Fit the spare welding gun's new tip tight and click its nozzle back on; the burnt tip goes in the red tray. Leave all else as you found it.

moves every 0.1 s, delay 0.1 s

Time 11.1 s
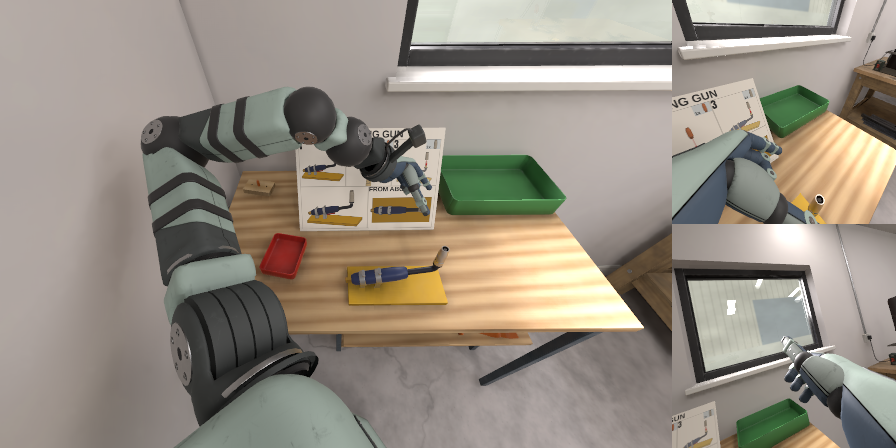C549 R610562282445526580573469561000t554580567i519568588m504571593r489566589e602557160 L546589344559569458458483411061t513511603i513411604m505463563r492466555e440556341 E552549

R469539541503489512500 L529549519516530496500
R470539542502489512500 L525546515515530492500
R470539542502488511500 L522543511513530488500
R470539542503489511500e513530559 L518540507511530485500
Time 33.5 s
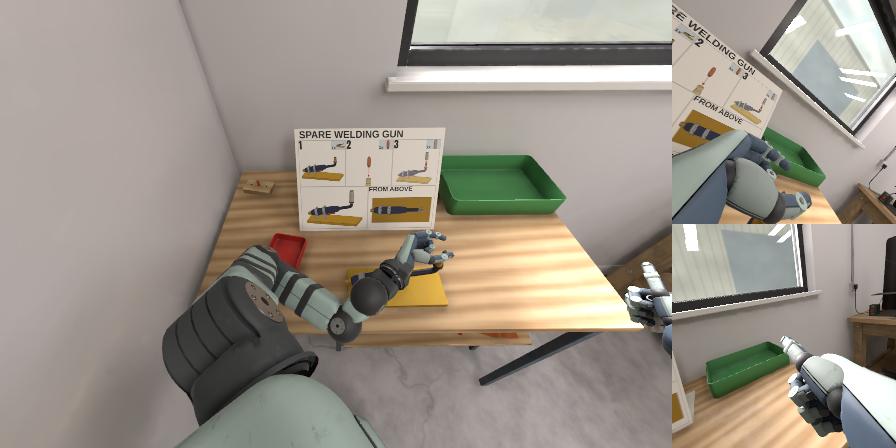C549 R617603305454551573582493557000t555580567i519534550m505531548r490529545e610556189 L558609334600500506506500400018t513482605i513439605m505463562r492466555e458622330 E552549

L498494499
hold
hold
hold
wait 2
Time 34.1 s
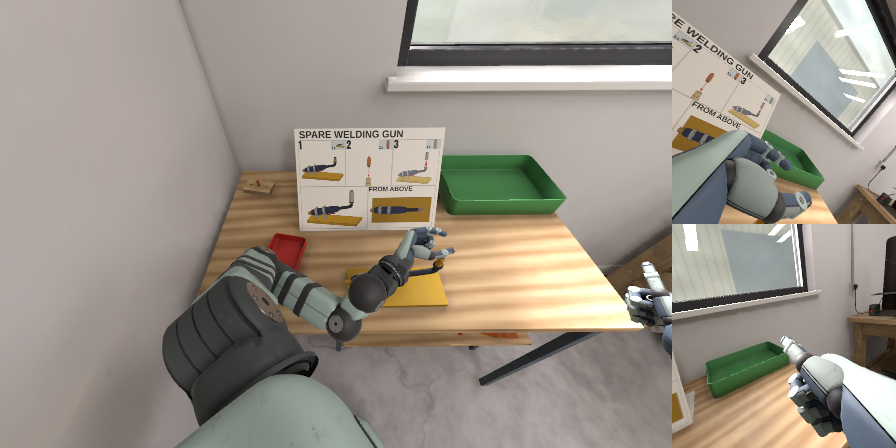C549 R617603305454551573582493557000t555580567i519534550m505531548r490529545e609556189 L557607334600500506506500400017t513481605i513439605m505463562r492466555e457623329 E552549

L500500500
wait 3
Lt500501500i500499501m500500501
Lt500507501i501491502m499499510
Lt500517501i502484501m499490528
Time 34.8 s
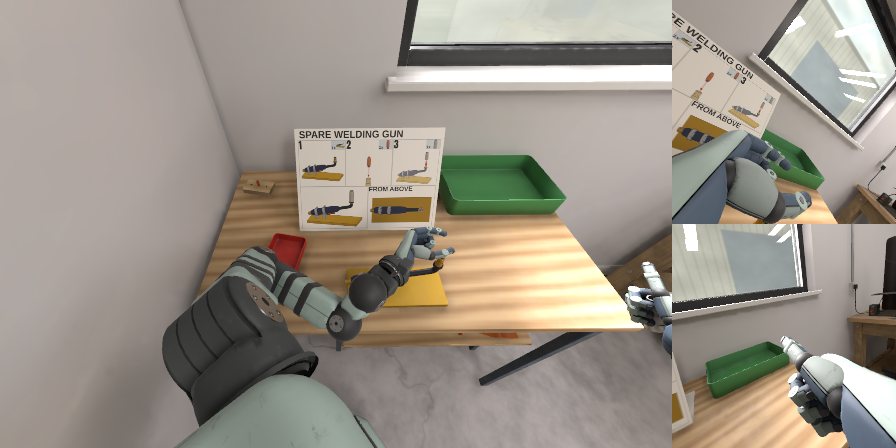C549 R617603305454551573582493557000t555580567i519534550m505531548r490529545e609556189 L557607334600500506506500400019t513482605i513438606m505463563r492466555e457623329 E552549

Lt500524499i504477499m498465539
Lt500522498i504482498m500454532
Li505488497m501459514
Lm502476502
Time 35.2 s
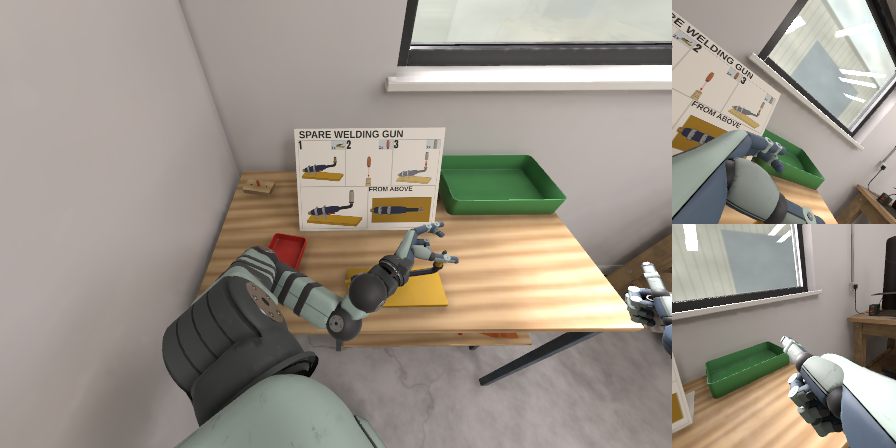C549 R617603304454551573582493557000t555580567i519534550m505531548r490529545e609556189 L557607334600500506506500400074t513507604i517414605m504426606r492466555e457623329 E552549

Lm501490499
hold
hold
L504488494505502498500t500493501i500502500m500504500e502505495
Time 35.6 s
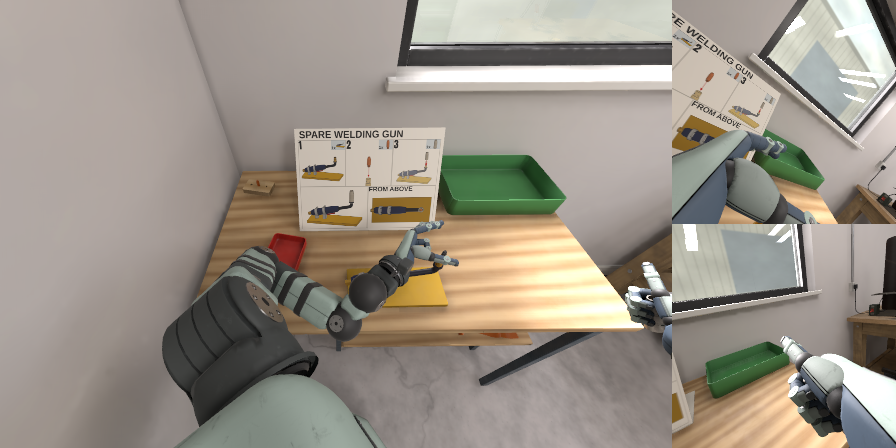C549 R617603305454551573582493557000t555580567i519534550m505531548r490529545e609556189 L557607334600500506506500400081t513510603i520414605m505411605r492466555e457623329 E552549

L510475488512504496500t500489501i500506500m500507500e507507494
L516463483517506494500t500487501i500508500m500510500e515504499
L519455480521507493500t500488500i500507499m500511500e521496508
L521450478524507492500t500489500i500507499m500511500e525489514
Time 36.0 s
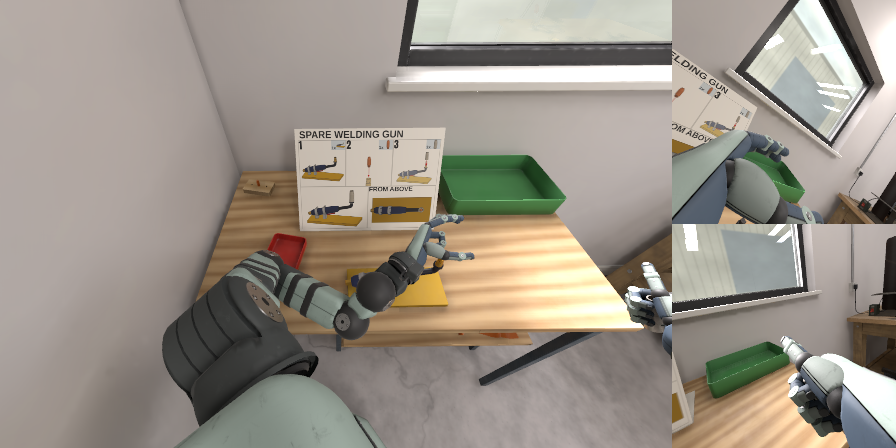C549 R617603305454551573582493557000t555580567i519534550m505531548r490529545e610556189 L562595329600493500501519402065t513498605i519422606m505419605r492466555e460625328 E552549

L522448476526508491500t500489500i500508500m500511500e525484516
L523449474527509490500t500494500i500510500m500511500e523482516
L523452471529510490500t500495500i500510500m500505500e522480516
L522458469529511489500t500497500i500504500m500505500
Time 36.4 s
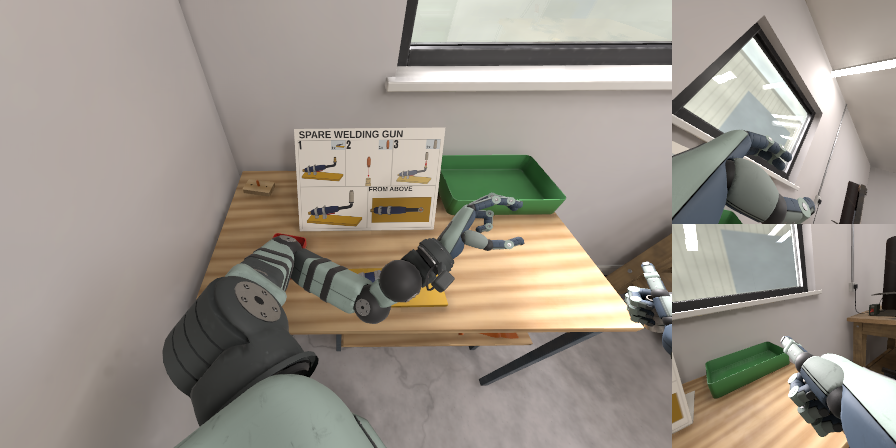C549 R617603305454551573582493557000t555580567i519534550m505531548r490529545e609556189 L572573318597483483495555417042t513487605i519433606m505433605r492466555e470619334 E552549

L520465468529512488500t500500499m500501500
L518473467529512487500t501489498i500505499m500507499r500500499
L516480466528513487500t499500500i500502500m500501500r500500501
L514489464528514487500t500494499i500504499m500504499r500501500
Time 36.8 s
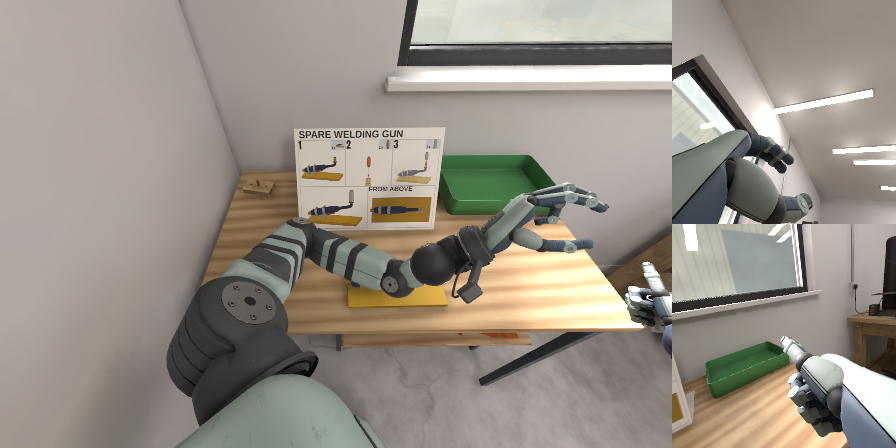C549 R617603304454551573582493557000t555580567i519534550m505531548r490529545e609556189 L580560304589479459497586448031t513481604i519438605m505438605r492466555e479610339 E552549

L512496463528514486500t500503501i500499500m500499500r500500501e525489500
L509503464527514486500
L506508467527514486500
L502511471527515486500
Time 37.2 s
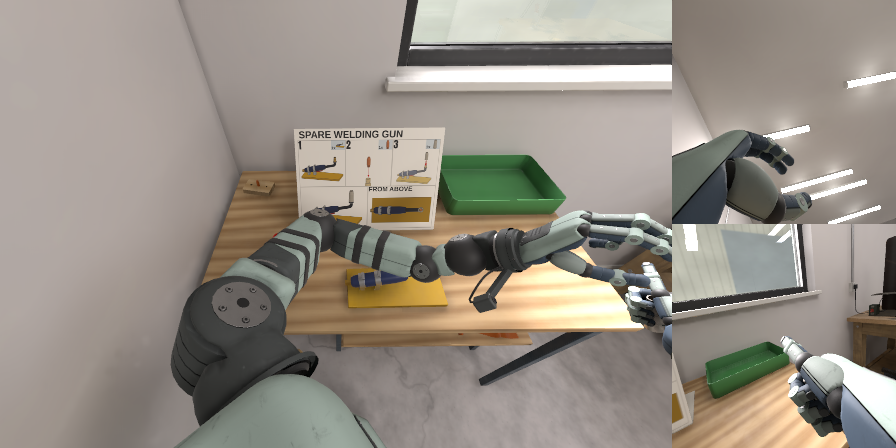C549 R617603304454551573582493557000t555580567i519534550m505531548r490529545e609556189 L585560286572485432511599490033t513483604i519438605m505438605r492466556e492603340 E552549

L498514476527515487500t500501500
L493517482528515487500
L488520488528515487500
L484523494528515487500
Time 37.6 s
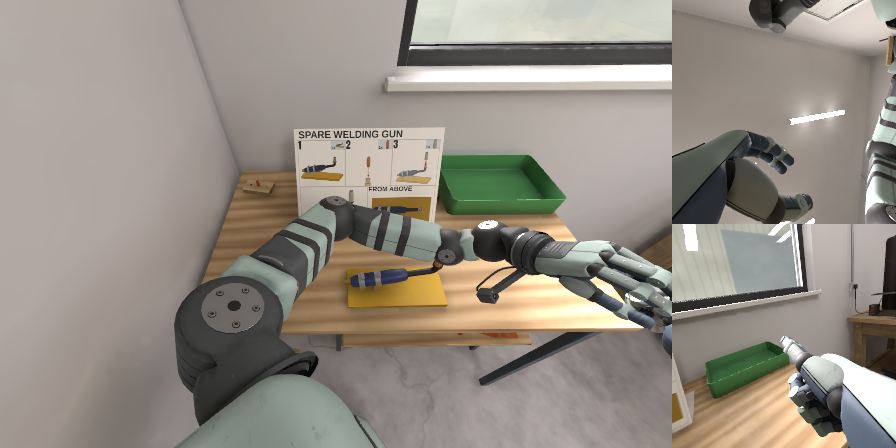C549 R617603304454551573582493557000t555580567i519534550m505531548r490529545e609556189 L584567278556501417529593521034t513484605i519438605m505437605r492466556e498596340 E552549

L480526498528515488500
L475529504528515488500
L472531508528515488500
L471531513528516489500
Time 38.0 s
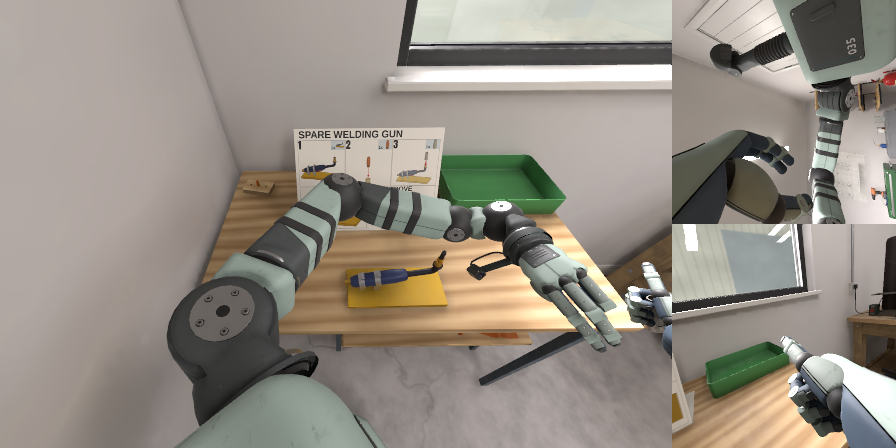C549 R617603304454551573582493557000t555580567i519534550m505531548r490529545e609556189 L575580278540528413552572547034t513484604i519438605m505437605r492466556e501583343 E552549

L473529517529516490500
L477526522529516492500
L480523527530516494500
L485520533531516496500
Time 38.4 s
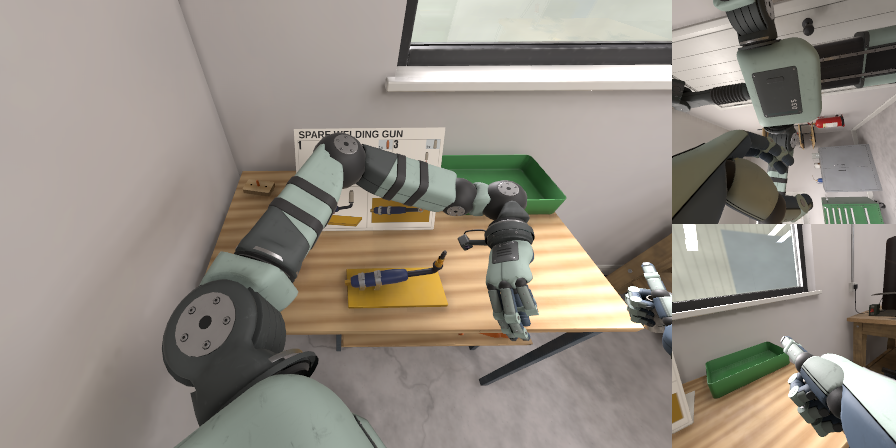C549 R617603304454551573582493557000t555580567i519534550m505531548r490529545e609556189 L564594287526558423572542555034t513484604i519438605m505437605r492466556e501563343 E552549

L489516539531516498500
L493511545531515500500e523459467
L497508549531514502500e526468465
L499506552531514504500e530479463
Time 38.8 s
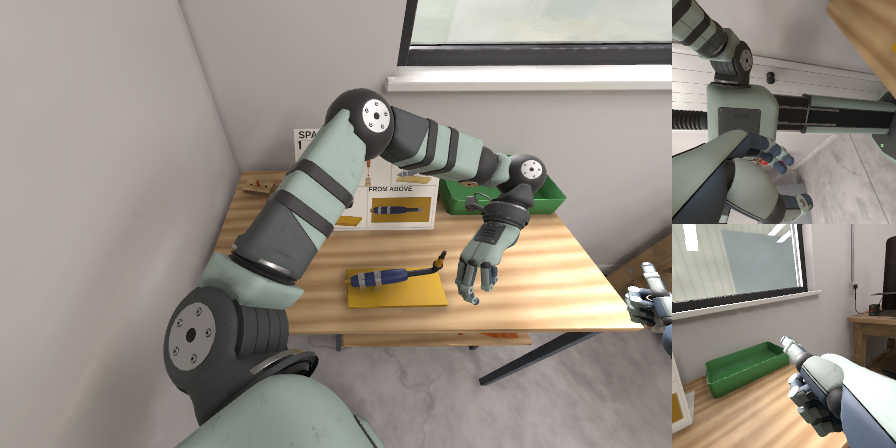C549 R617603304454551573582493557000t555580567i519534550m505531548r490529545e609556189 L560601306513586450585516550034t513484604i519438605m505437605r492466556e507542333 E552549

L501506552531514504500e532491464
L502505549529513504500e531500468
L501506542525511504500
L500513527516507502500
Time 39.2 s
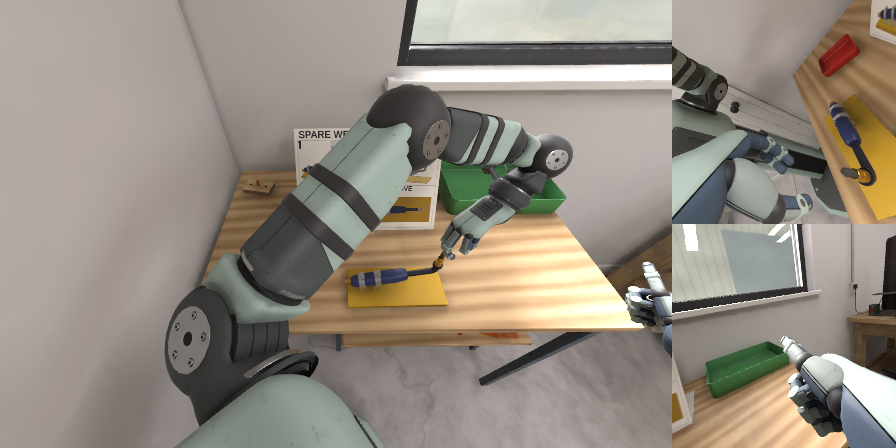C549 R617603304454551573582493557000t555580567i519534550m505531548r490529545e609556189 L560604331501600493594502535034t513484604i519438605m505437605r492466556e521536316 E552549

L499519512508504501500
L499515504
hold
L498501499
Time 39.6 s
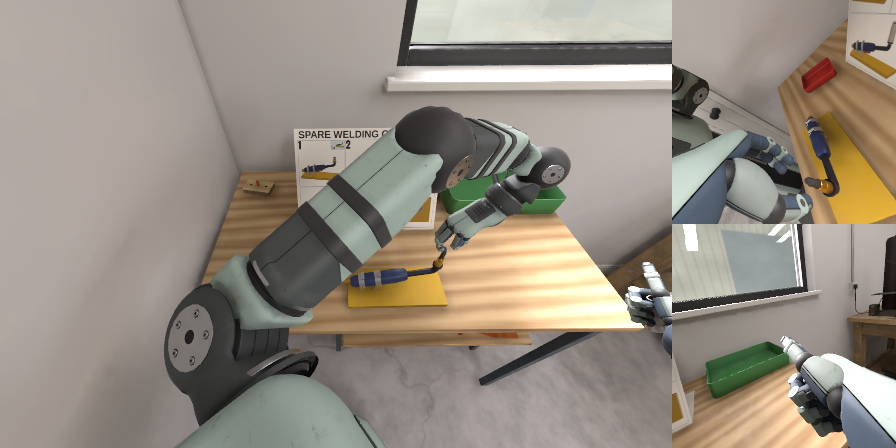C549 R617603304454551573582493557000t555580567i519534550m505531548r490529545e609556189 L560609335500600500595500532034t513484604i519438605m505437605r492466556e525539313 E552549

hold
L498501499t500498500i500501500m500501500
L497505499t500495500i500504500m500504500
L496510499t500495500
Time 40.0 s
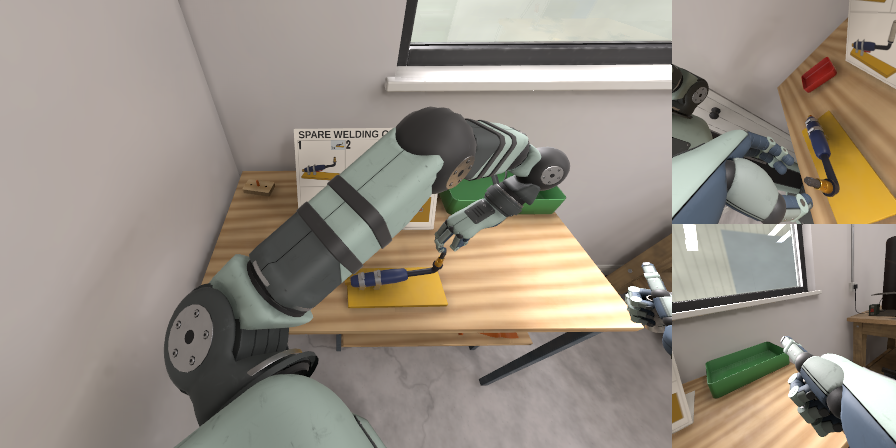C549 R617603304454551573582493557000t555580567i519534550m505531548r490529545e609556189 L560610335500600500595500532032t513483605i519438605m505438605r492466556e525539313 E552549

L496512499t500495500i500504500m500504500
L496512499t500496500i500504500m500504500
L497512499t500496500i500504500m500504500
L497512499t500496500i500504500m500504500
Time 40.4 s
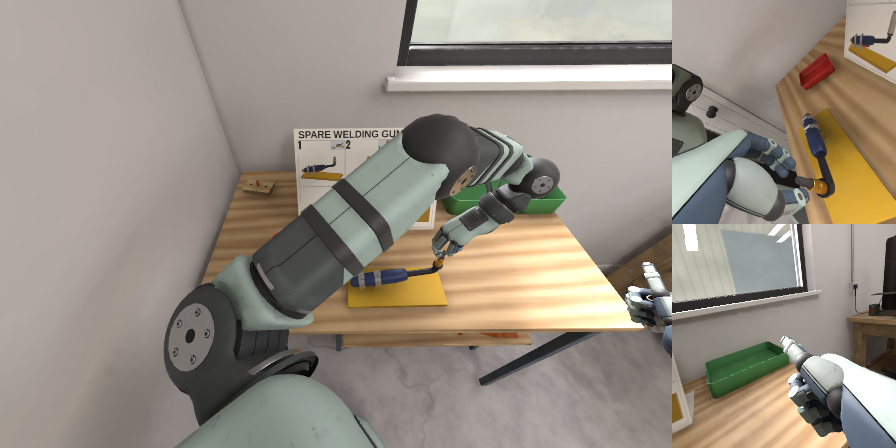C549 R617603304454551573582493557000t555580567i519534550m505531548r490529545e609556189 L559615335500600500595500532021t513477605i519444605m505443605r492466556e526541313 E552549

L498510500t500496500i500504500m500504500
L498507500t500496500i500504500m500504500
L498503500501499499500t499496500i500504500m500504500
L498500499501498500500t499496500i500504500m500504500
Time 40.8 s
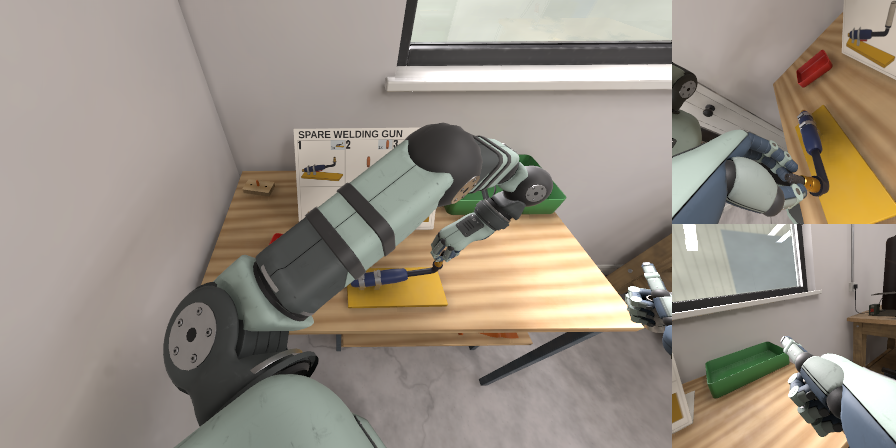C549 R617603304454551573582493557000t555580567i519534550m505531548r490529545e609556189 L559619335500600500595500532012t513473605i519448605m505448605r492466556e528543312 E552549

L498499499500497500500t500495500i500504500m500504500
L498500499499496500500t500495500i500505500m500504500
L498500500500492500500t500500499i501500500m500504500
L498500500500487500500t500500499m500504500
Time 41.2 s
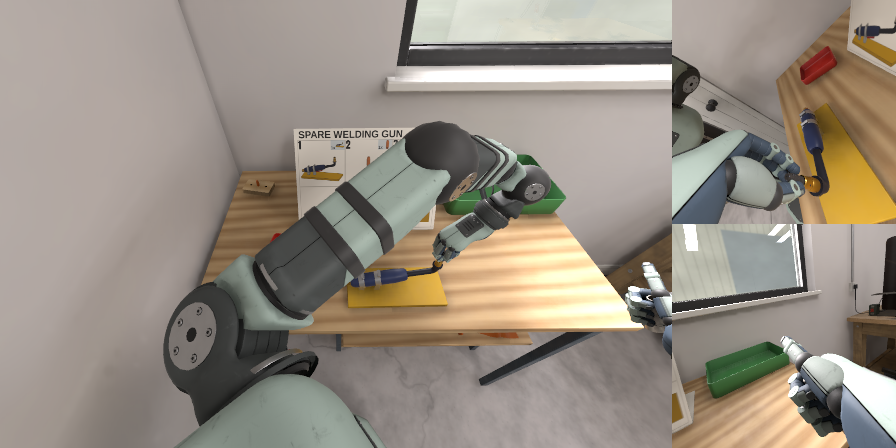C549 R617603304454551573582493557000t555580567i519534550m505531548r490529545e609556189 L559619334500600500592500539004t512470605i520452606m505454605r492466556e527543314 E552549

L497500500500471499500m500505500
L497500501500456499500t501494499i499504499m500500499r500500499
L497499501499449499500t501490497i499506498m500501498r500500497
L498499501499447499500t502489497m500502498
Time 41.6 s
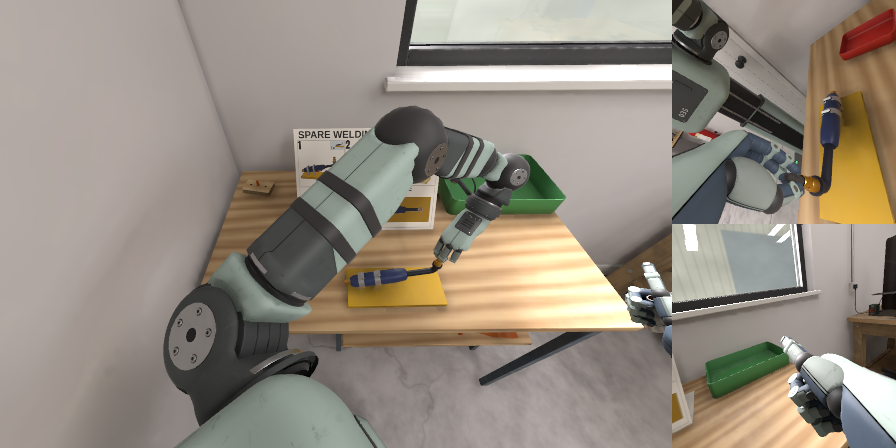C549 R617603304454551573582493557000t555580567i519534550m505531548r490529545e609556189 L559619334500600500565500576003t512470604i520453605m505455605r492466555e520542321 E552549

L498499501499447499500t503489496
L498499500500447499500t504489496i498505498m500504498r500500498
L497499500500447500500i498506498r500500498
L498498500499447500500t503490497r500500498
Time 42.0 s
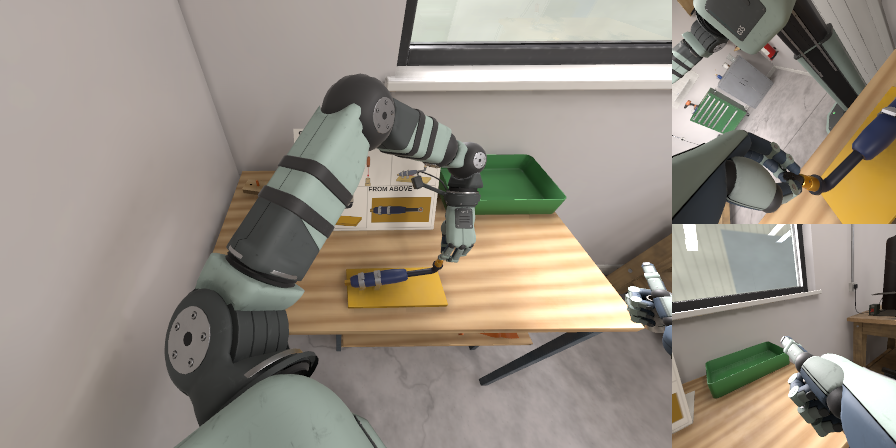C549 R617603304454551573582493557000t555580567i519534550m505531548r490529545e609556189 L559619334500600500493500600001t511467604i520453605m505455604r492466552e506537330 E552549

L498498500499446499500r500500498e459485509
L498498500500446499500
L498498499500447499500t504490497r500500498
L499499499500448499500
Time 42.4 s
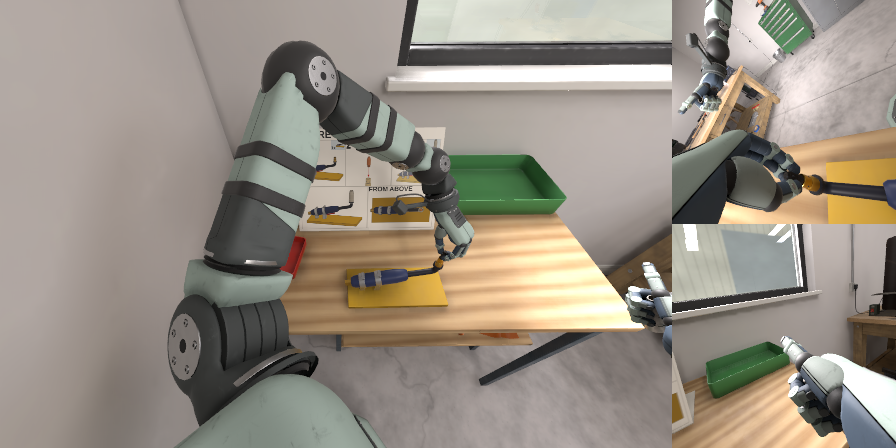C549 R617603304454551573582493557000t555580567i519534550m505531548r490529545e609556189 L559619334500600500425500566000t511467604i520452605m506455604r492466550e489530333 E552549

L500498499500448499500
L500498499500447500500i498507498r500499498
L500498499500447500500
L501498499500447499500
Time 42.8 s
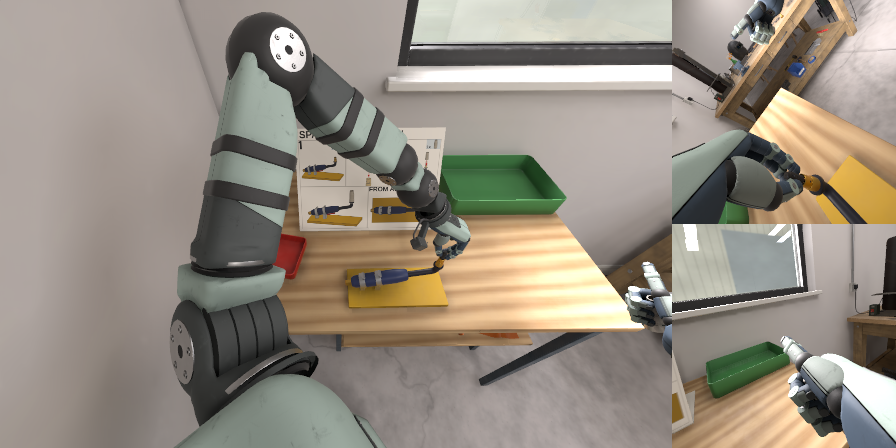C549 R617603304454551573582493557000t555580567i519534550m505531548r490529545e610556189 L559619334499600500401499485001t512467604i520452606m505456604r492465548e484521327 E552549

L501498499500448498500
L502498498500449499500i499508497m499501500r500499499
L502498498499448499500
L502498499499448499500
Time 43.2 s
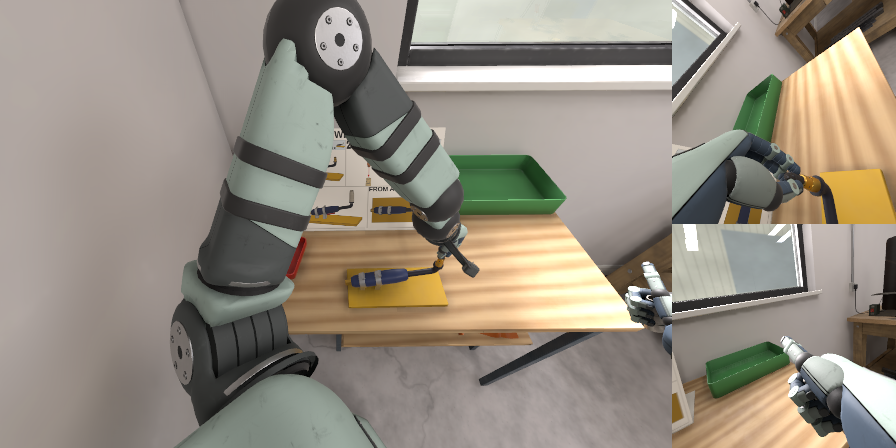C549 R617603304454551573582493557000t555580567i519534550m505531548r490529545e609556189 L559619334499600500431499428000t512468604i520453605m505457604r492464547e496516316 E552549

L502499499500447499500
L502499499500446499500
L502499499499446499500
L501499500499449499500
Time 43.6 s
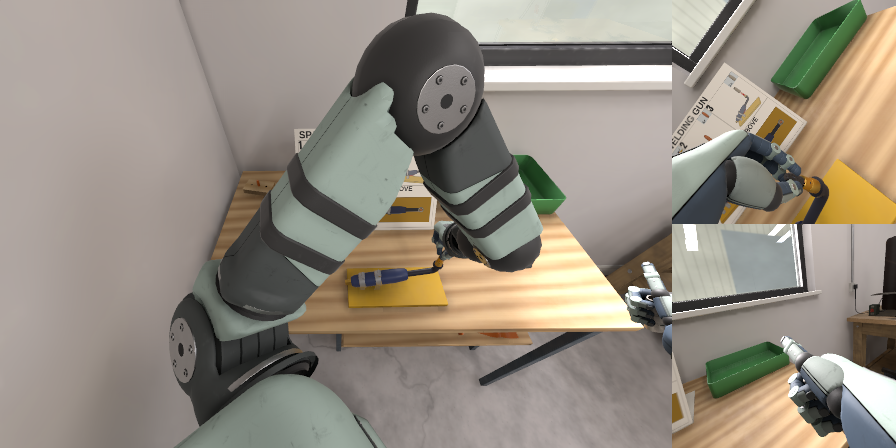C549 R617603305454551573582493557000t555580567i519534550m505531548r490529545e609556190 L559619335500600500501501400000t511468604i521454605m504456604r492464546e514518302 E552549

L501499499499466500500
L501499499499485500500t505488496i498505498
hold
L500499500
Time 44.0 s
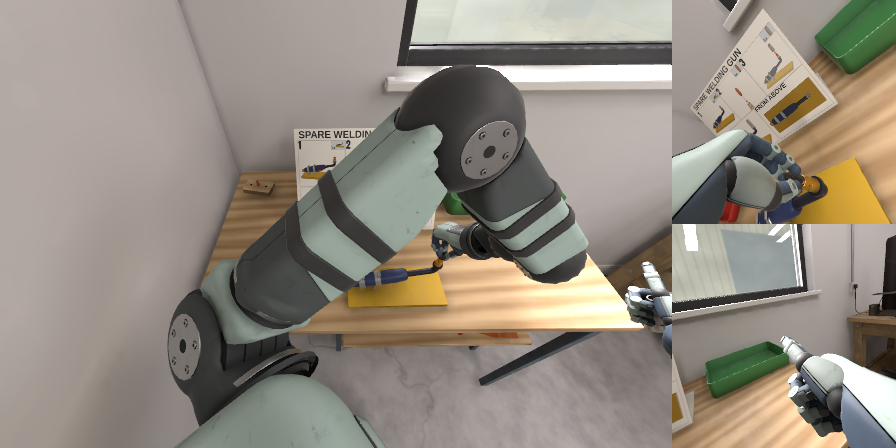C549 R617603304454551573582493557000t555580567i519534550m505531548r490529545e609556189 L559619334500600500541501409000t511467604i520454605m504456605r492464546e522525298 E552549

L500499500500501500500t504491497
L500499500500504500500t501497499i499502499m500501500
L499499501499509500500t500501500i501500500m500499500
L499499501499525500500i500499500e485489510
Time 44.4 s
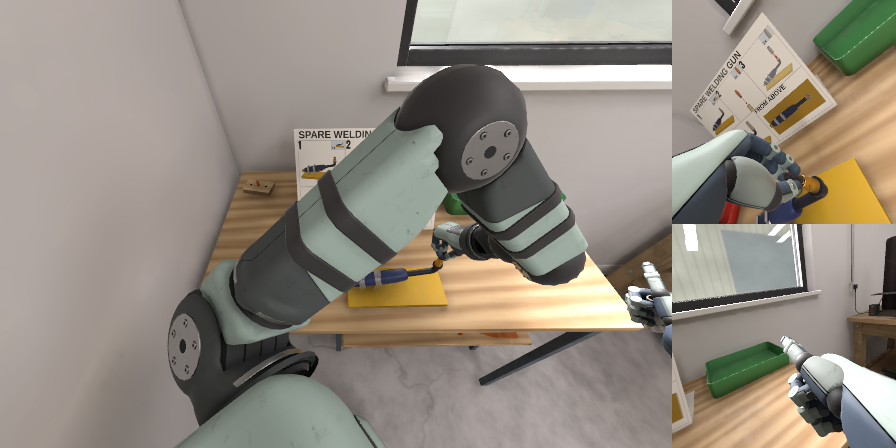C549 R617603304454551573582493557000t555580567i519534550m505531548r490529545e609556189 L559619334499600501537501407001t511468604i520453605m504456605r492464546e522525298 E552549

L499500501499542500500t500501500m500498500
L499499501500551500500i500499500
L499499501500552500500t500502500i500497500m500496501
L499499500500552500500t501506500i500494500m500491501r500501502
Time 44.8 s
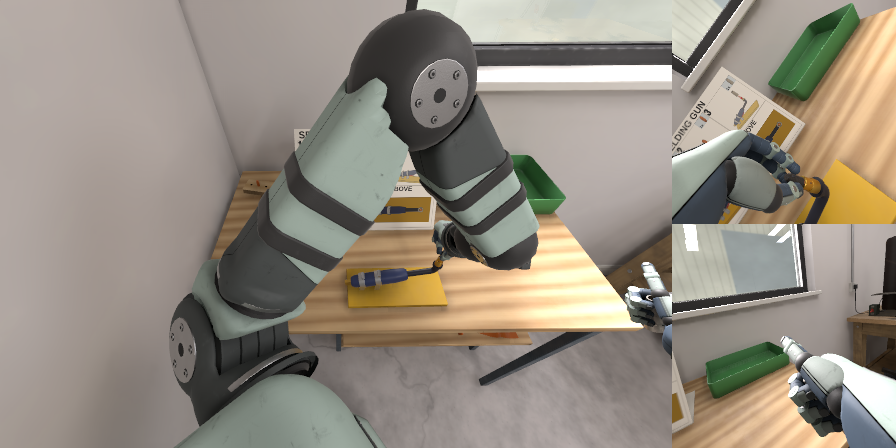C549 R617603305454551573582493557000t555580567i519534550m505531548r490529545e609556189 L559619335499600501478500403004t511470605i520451606m504454605r492464546e513518303 E552549

L499500501500552500500t502508500m501490501r500502505
L498500501500551500500t502505500m501494500r500502505
L498500501501550500500t501502500r500501505e452514545
L498499501501551500500r500500504
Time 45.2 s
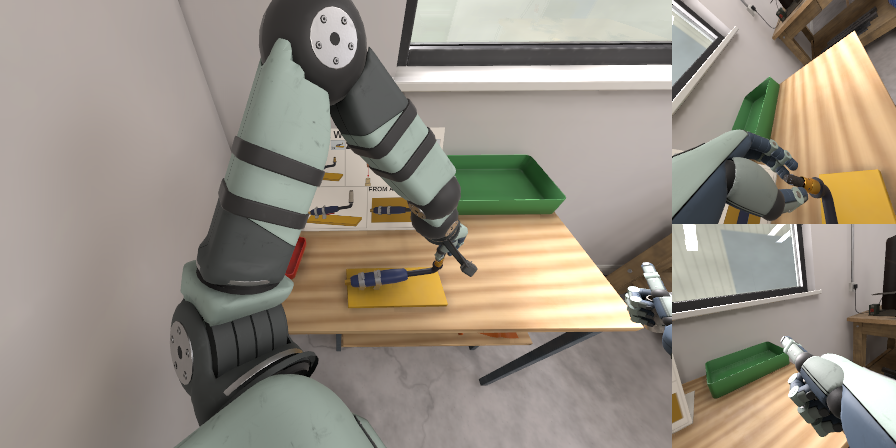C549 R617603304454551573582493557000t555580567i519534550m505531548r490529545e609556189 L559619334499600500417499444018t512477605i520446606m505445605r492466551e495516317 E552549

L498499501501552500500r500500503
L499499501501553500500r500500502
L500500500501553500500
L500500499501553501500r500500501
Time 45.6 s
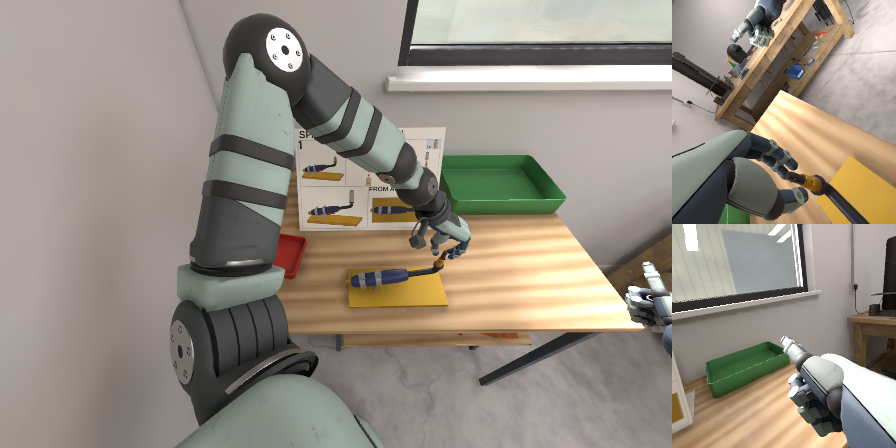C549 R617603304454551573582493557000t555580567i519534550m505531548r490529545e610556189 L559618334500600500403500526018t512477605i520446606m505445605r492466555e482525332 E552549

L499500499501553501500
L499500498500552501500
L499500498500552500500
L499500498500552500500
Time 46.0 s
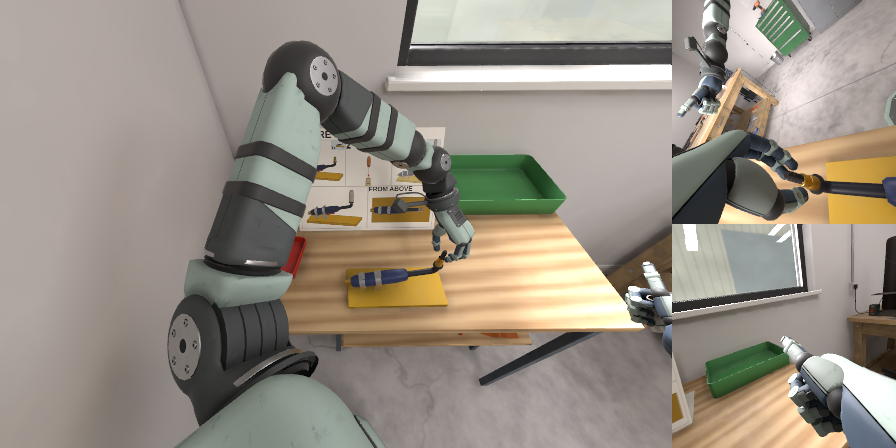C549 R617603304454551573582493557000t555580567i519534550m505531548r490529545e609556189 L559618335500600500441500580018t512477605i520446606m505445605r492466555e489530333 E552549

L498500498501552501500
L498499498501553501500
L498499498501552501500
L498500497500552501500
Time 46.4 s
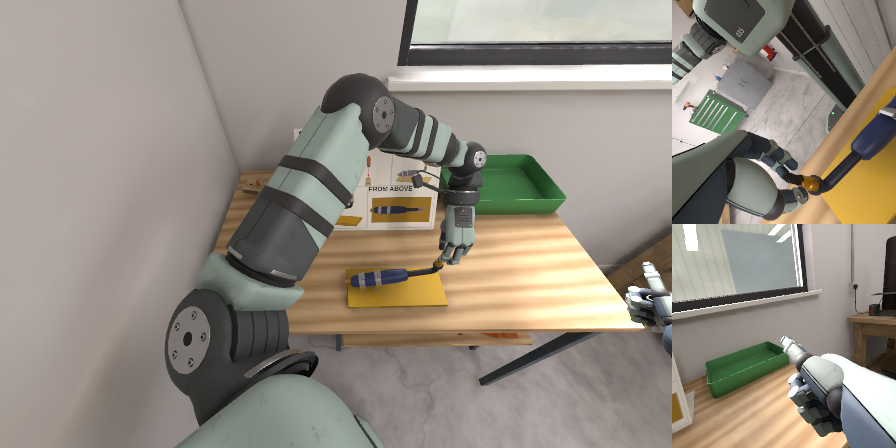C549 R617603304454551573582493557000t555580567i519534550m505531548r490529545e609556189 L559618335500600500514500599018t512477605i520446606m505445605r492466556e506537330 E552549

L499499497500552501500
L499499498501552501500e533509473
L499499499501551500500
L498499498500534500500
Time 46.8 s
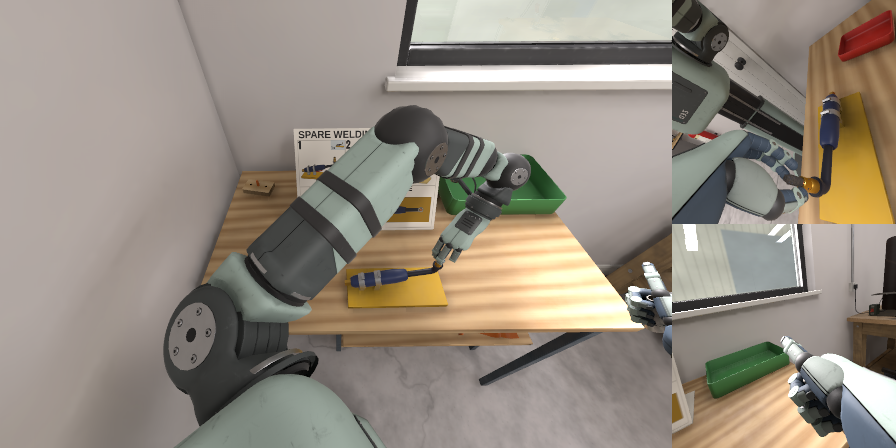C549 R617603304454551573582493557000t555580567i519534550m505531548r490529545e609556189 L559619334500600500579500562018t512477605i520446606m505445605r492466556e521542320 E552549

L498499499500514500500
hold
L498500501500500500500
hold
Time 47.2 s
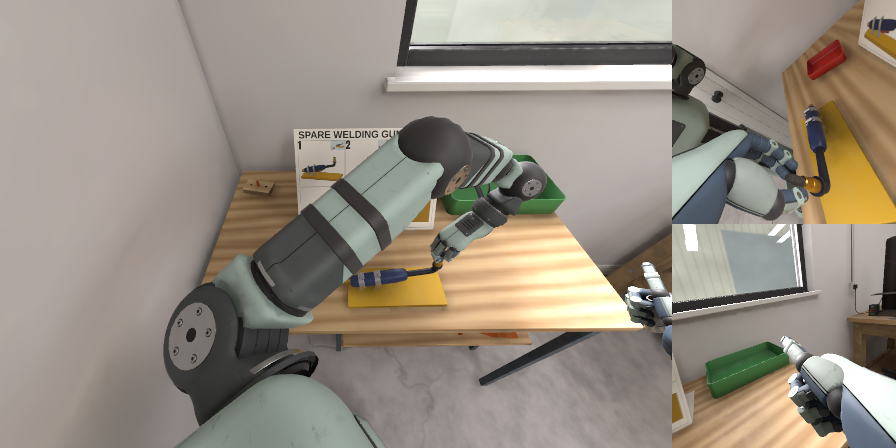C549 R617603304454551573582493557000t555580567i519534550m505531548r490529545e609556189 L559618335500600500590500543018t512477605i520446606m505445605r492466556e526542315 E552549

Lt500499500i500502500m500501500
L498499499500499500500t500495500i500505500m500504500
L498500499500498500500t500495500i500506500m500505500
L498500500500497500500t500495500i499506500m500505500
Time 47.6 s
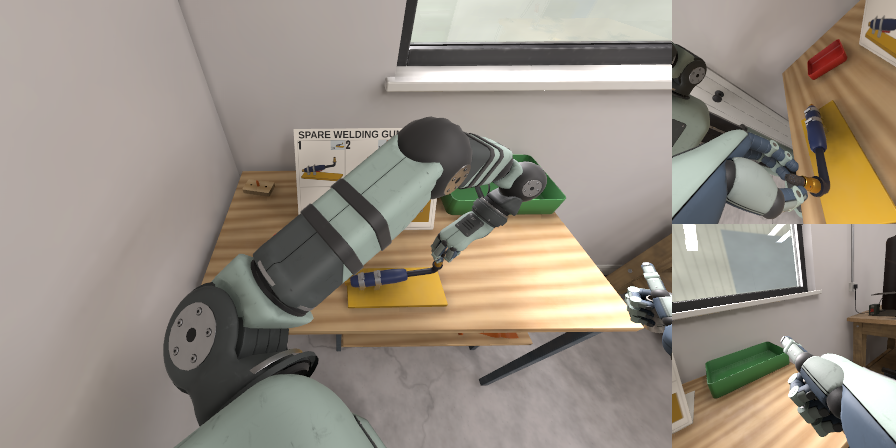C549 R617603304454551573582493557000t555580567i519534550m505531548r490529545e609556189 L559619335500600500590500544013t512474605i520449606m505447605r492466556e526543315 E552549

L498500500500497500500t500495500i499506500m500505500
L498499500500497500500t500495500i500506500m500505500
L498499499500496499500t500499500i500504500m500505500
L498500499500492499500i500501499m500505500
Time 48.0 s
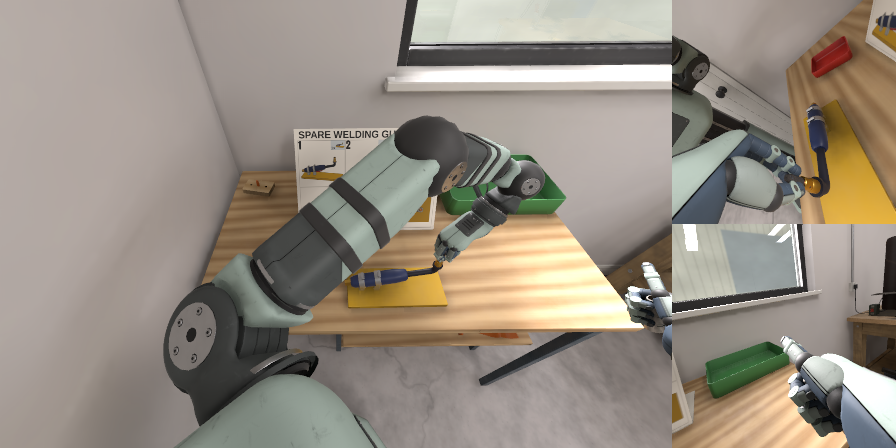C549 R617603304454551573582493557000t555580567i519534550m505531548r490529545e609556189 L559619334500600500588501548004t512470605i521454607m505453606r492466556e525543316 E552549

L498500500500487500500t501494498i499505498m500501499
L498500500500474500500t501488497i498506498m500502498r500500498
L499500501500458499500t502486496i499505498m500502498
L499500501500449499500t502489496i499503498r500500497
